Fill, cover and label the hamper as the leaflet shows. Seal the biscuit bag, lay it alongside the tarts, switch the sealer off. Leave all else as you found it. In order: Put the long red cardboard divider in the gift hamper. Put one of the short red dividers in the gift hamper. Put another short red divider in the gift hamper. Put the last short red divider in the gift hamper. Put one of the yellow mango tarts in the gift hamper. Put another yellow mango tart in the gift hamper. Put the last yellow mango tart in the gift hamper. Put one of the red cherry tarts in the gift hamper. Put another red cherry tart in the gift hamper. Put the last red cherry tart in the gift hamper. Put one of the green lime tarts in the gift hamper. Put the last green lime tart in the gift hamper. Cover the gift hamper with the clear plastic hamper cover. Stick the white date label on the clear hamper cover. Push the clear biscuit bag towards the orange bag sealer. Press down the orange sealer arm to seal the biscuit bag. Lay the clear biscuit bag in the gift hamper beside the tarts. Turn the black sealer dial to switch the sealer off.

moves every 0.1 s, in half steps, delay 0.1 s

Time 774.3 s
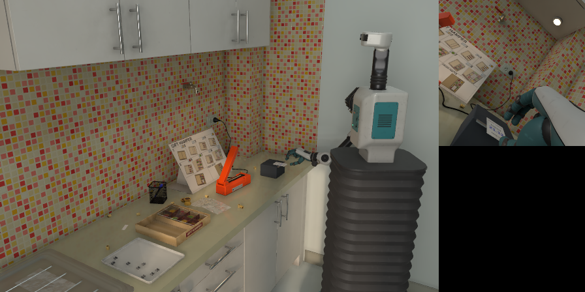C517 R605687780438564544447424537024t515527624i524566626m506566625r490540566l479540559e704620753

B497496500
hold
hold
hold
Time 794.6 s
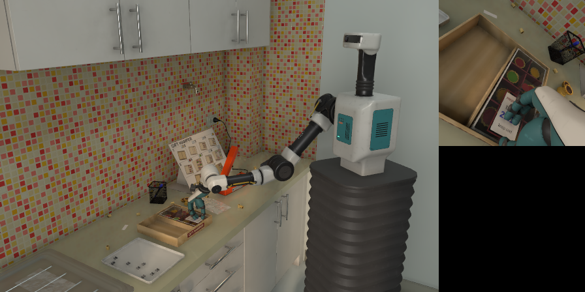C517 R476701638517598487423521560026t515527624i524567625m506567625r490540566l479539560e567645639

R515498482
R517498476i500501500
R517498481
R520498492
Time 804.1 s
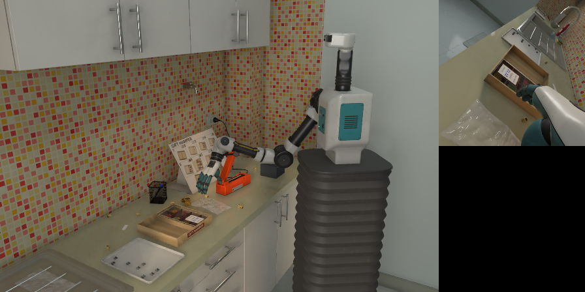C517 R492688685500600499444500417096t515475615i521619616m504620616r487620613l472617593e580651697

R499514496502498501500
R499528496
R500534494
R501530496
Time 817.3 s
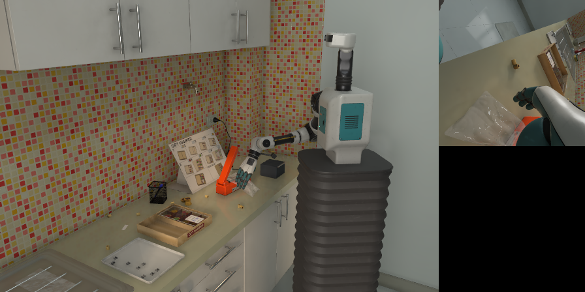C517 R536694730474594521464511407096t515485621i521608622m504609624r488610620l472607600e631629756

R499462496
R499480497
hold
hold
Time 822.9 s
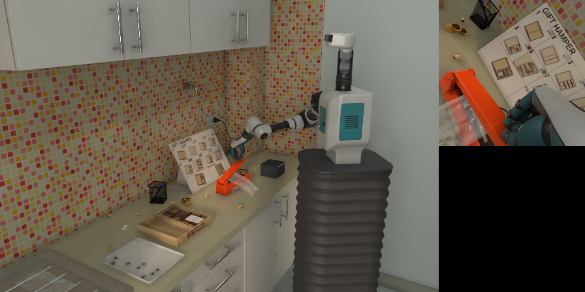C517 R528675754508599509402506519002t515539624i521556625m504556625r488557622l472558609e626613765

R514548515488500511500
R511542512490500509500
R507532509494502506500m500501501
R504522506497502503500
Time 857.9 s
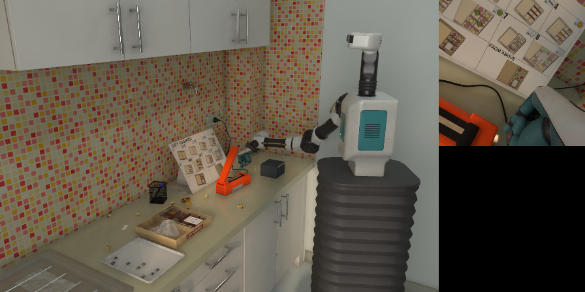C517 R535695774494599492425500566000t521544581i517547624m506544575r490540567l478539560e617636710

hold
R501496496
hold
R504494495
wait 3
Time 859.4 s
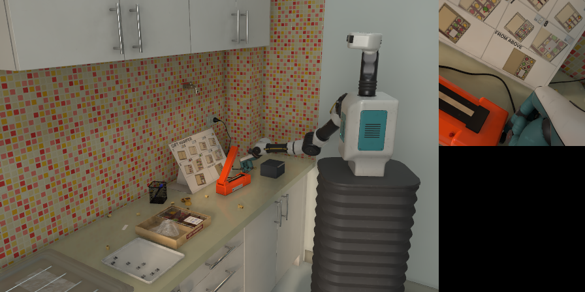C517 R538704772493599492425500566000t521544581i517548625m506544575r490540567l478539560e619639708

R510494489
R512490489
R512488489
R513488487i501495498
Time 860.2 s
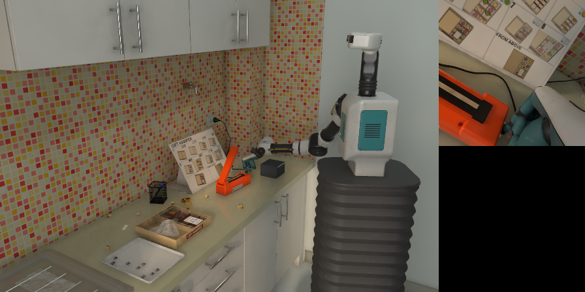C517 R542702769492599492425500566000t521544580i518546624m506544575r490540567l478539560e628641709

R501488498i500499500
R486484510i499502501
R477492517
R474504519
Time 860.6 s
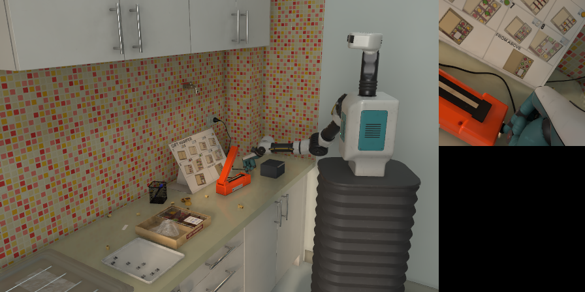C517 R540701771493599492425500566000t521544580i517547624m506544575r490540567l478539560e625640709

R483512513
R493516502
R501512498
hold
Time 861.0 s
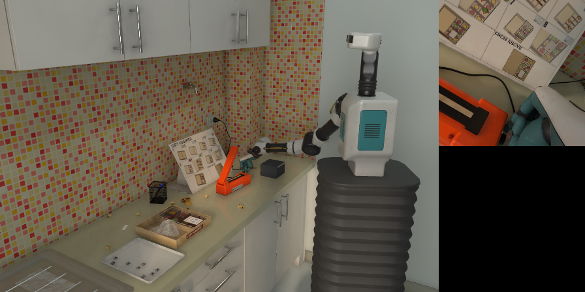C517 R538704773493599492425500566000t521544580i517548624m506544575r490540567l478539560e618639708

hold
hold
R504496495
R507498492
R510498491
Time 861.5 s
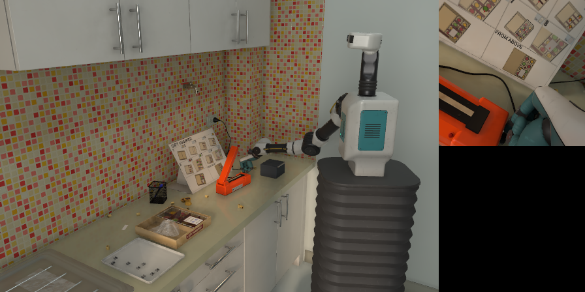C517 R538704773493599492425500566000t521544580i517548624m506544575r490540567l478539560e619639708

R510496491i500499500
R510492491
R510490491
R511488491i501495499
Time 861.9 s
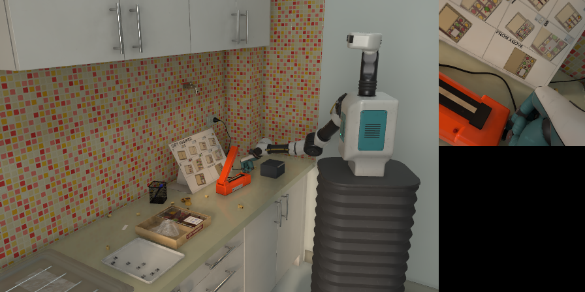C517 R539704772493599492425500566000t521544580i517552626m506544575r490540567l478539560e622640708

R511486491i501494498
R512488489
R513494487i501492497
R513500487i501493498
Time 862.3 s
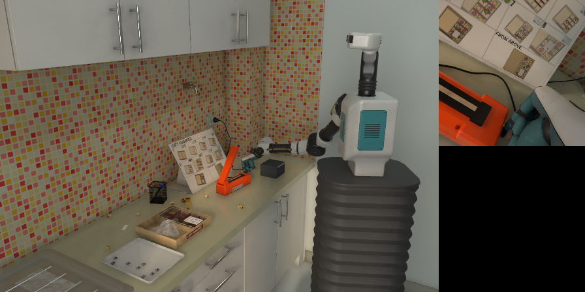C517 R540702770492599492425499566000t521544580i517550625m506544575r490540567l478539560e626640709

R512506489
R510508491499500497500i501492497
R501496498500500500500
R500496500499500497500
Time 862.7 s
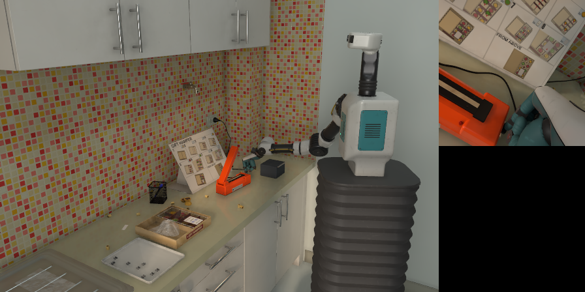C517 R541702770492599493425499566000t521544580i516553626m506544575r490540567l478539560e627641709

hold
R501496498500500500500i500499500
Ri499503501
hold
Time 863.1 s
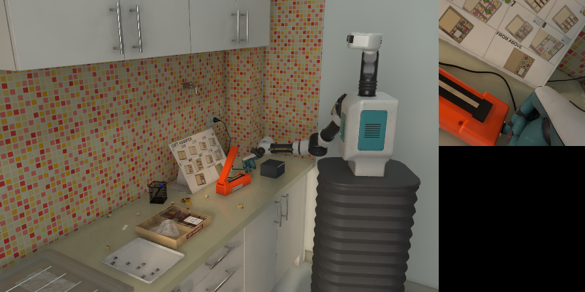C517 R541702770493599492425500566000t521544580i518545623m506544575r490540567l478539560e627641709

R501494498
R502484501501500498500
R504470501i500502501
R508460503
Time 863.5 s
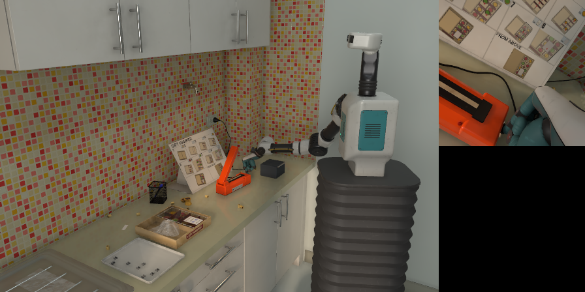C517 R541700770493599492425500566000t521544580i518545624m506544575r490540567l478539560e627640710

R513454505
R523442508i500502501
R532432511
R544434513
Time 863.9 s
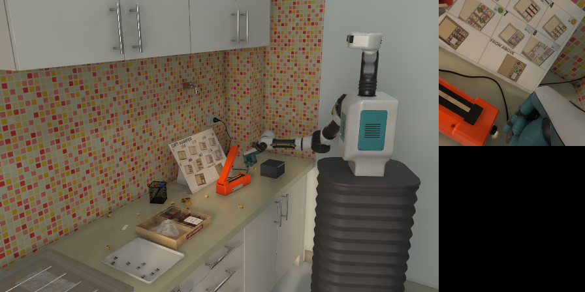C517 R545689772493600493425500566000t521544580i518547624m506544575r490540567l478539560e635635716

R552442514498500499500
R547456510
R533468507
R518482502
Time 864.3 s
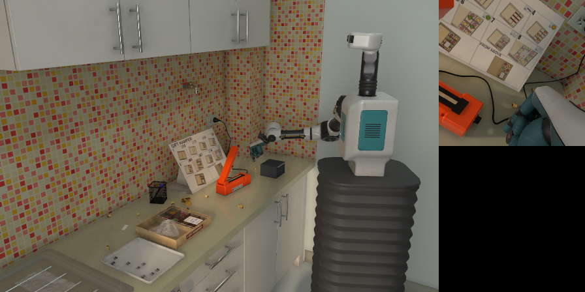C517 R554681775493599492425500566000t521544580i518547624m506544575r490540567l478539560e647622725

hold
hold
hold
hold
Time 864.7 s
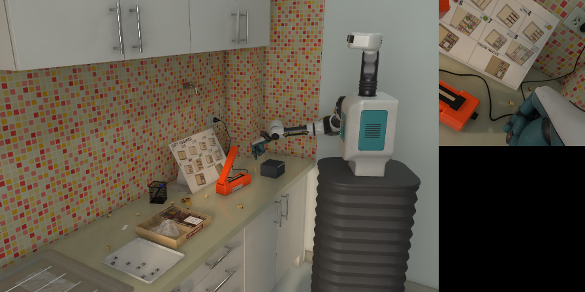C517 R555680775493599492425501566000t521544580i518547624m506544575r490540567l478539560e649621726

Ri499501500
Rt499500510i498511503m500500505r500500501
Rt498490531i498531505m499503522r500498515l501498507
Rt495465542i500545502m498526543r498512540l500502529
Rt495447530i503540498m498549542r496550552l497529546
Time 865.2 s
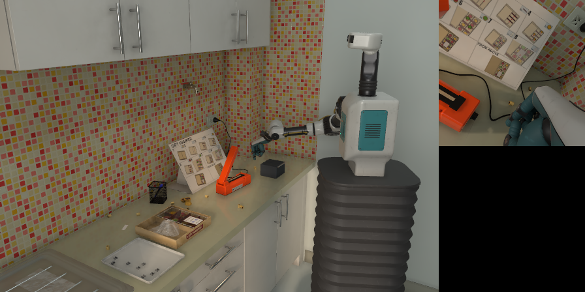C517 R555680775494599492425501566014t519533612i516575629m505548600r490539586l480536571e648621726

Rt497459512i505530495m499557525r496565536l492557536
Rt499477500i502519496m500532507r500551512l494559512
Rt500490498i502512497m500517500r501520499l499534497
Rr501508499l501514495
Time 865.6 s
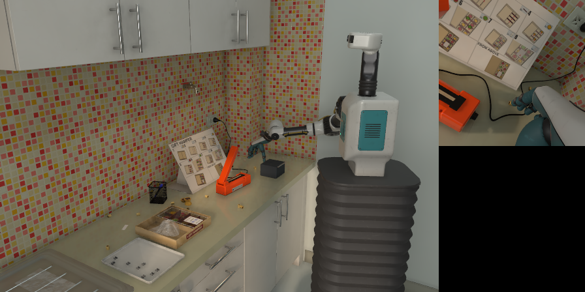C517 R555680775493599492425501566096t515490624i520604625m504601626r487603622l471598606e648621726

Rm500505500l501506497
Rl500504498
hold
hold
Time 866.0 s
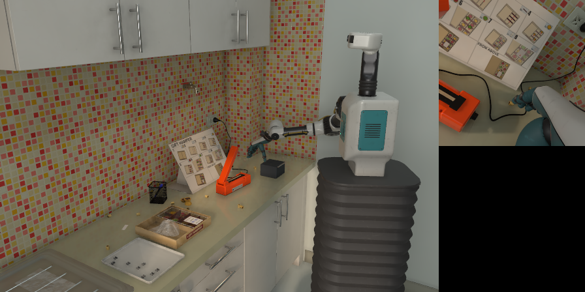C517 R555680775493599492425501566096t516487623i521605624m504606626r487607622l472604602e648621726

hold
hold
hold
hold
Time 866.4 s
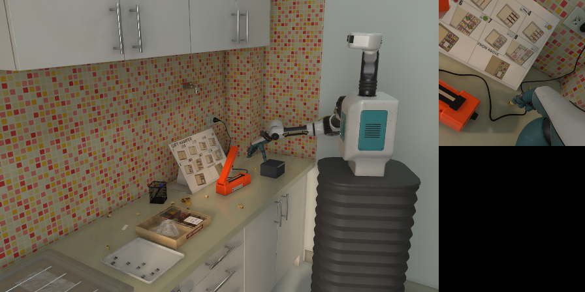C517 R555680775494599492425501566096t516487623i521605624m504606626r487607622l472604602e648621726

hold
hold
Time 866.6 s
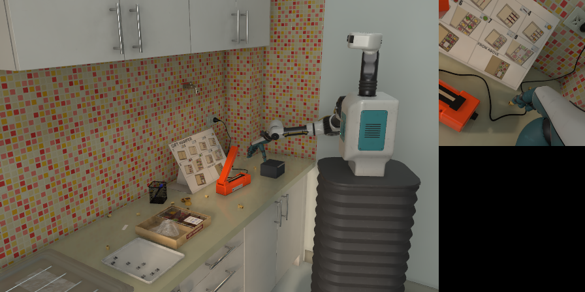C517 R555680775494599492425501566096t516487623i521605624m504606626r487607622l472604602e648621726

hold
hold
hold
hold
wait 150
done
